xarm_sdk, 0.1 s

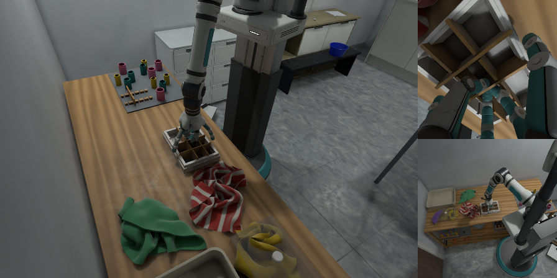R 553 167 57, 1 -4 -100, -28 -96 4, 1, tips 0 -8 146, 89 -29 145, 6 7 147, -5 7 147, -89 -29 145. Base. Camera 1054 738 769, -54 -50 -68, -71 70 5
arm.set_servo_cartesian([552.8, 167.4, 56.9, 177.9, -1.2, -16.2])
arm.set_gripper_position(7)
arm.move_thumb(0.0, -7.6, 145.9)
arm.move_index(89.1, -29.3, 144.9)
arm.move_middle(6.0, 7.2, 146.5)
arm.move_ring(-5.3, 7.2, 147.2)
arm.move_little(-88.8, -29.1, 145.1)
base.move(0.0, 0.0, 0.0)

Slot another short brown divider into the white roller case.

arm.set_servo_cartesian([552.6, 166.9, 53.8, 177.9, -1.2, -16.2])
arm.set_gripper_position(57)
arm.move_thumb(-0.5, 13.3, 131.0)
arm.move_index(88.8, -29.2, 145.0)
arm.move_middle(-6.2, -10.7, 132.5)
arm.move_ring(8.4, -11.7, 130.9)
arm.move_little(-88.8, -29.1, 145.0)
base.move(-0.1, 0.1, 0.0)
